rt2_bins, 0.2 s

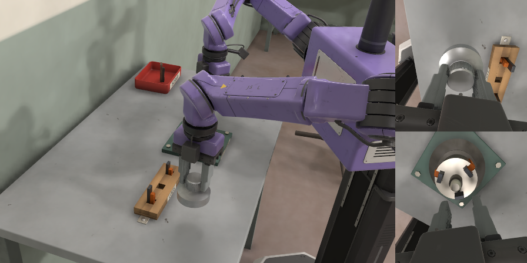R 389 -178 151, 1 0 -100, 35 -94 0, 35. L 498 167 139, 0 0 -100, 80 -60 0, 40. Base. Camera 674 861 722, -20 -82 -54, -98 19 7

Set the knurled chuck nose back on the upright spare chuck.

0 129 96 135 129 129 128 151 119 94 136 128 128 134 173 128 128 128
